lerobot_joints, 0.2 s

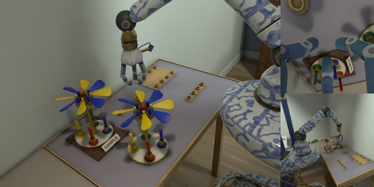R joints 2 48 41 84 -34 61 -90, 545 214 181, -1 -1 -100, -73 68 0, 30, tips 0 -23 147, 20 11 146, -20 11 147. Torso joints 562. Base. Camera -152 776 761, 62 -52 -59, -69 -71 -10
{"j1.pos": 2.0, "j2.pos": 48.2, "j3.pos": 41.0, "j4.pos": 84.4, "j5.pos": -34.1, "j6.pos": 61.2, "j7.pos": -90.4, "grip.pos": 21, "thumb_x.pos": 0.0, "thumb_y.pos": -23.4, "thumb_z.pos": 146.8, "index_x.pos": 19.8, "index_y.pos": 11.3, "index_z.pos": 146.5, "middle_x.pos": -19.9, "middle_y.pos": 11.3, "middle_z.pos": 146.7, "t1.pos": 561.9, "forward.pos": 0.0, "left.pos": 0.0, "turn_left.pos": 0.0}

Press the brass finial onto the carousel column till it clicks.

{"j1.pos": -1.4, "j2.pos": 56.9, "j3.pos": 37.9, "j4.pos": 75.9, "j5.pos": -37.0, "j6.pos": 60.0, "j7.pos": -92.1, "grip.pos": 21, "thumb_x.pos": 0.0, "thumb_y.pos": -22.8, "thumb_z.pos": 146.4, "index_x.pos": 20.2, "index_y.pos": 11.4, "index_z.pos": 146.6, "middle_x.pos": -20.9, "middle_y.pos": 11.5, "middle_z.pos": 146.5, "t1.pos": 561.9, "forward.pos": 0.1, "left.pos": -0.1, "turn_left.pos": 0.0}
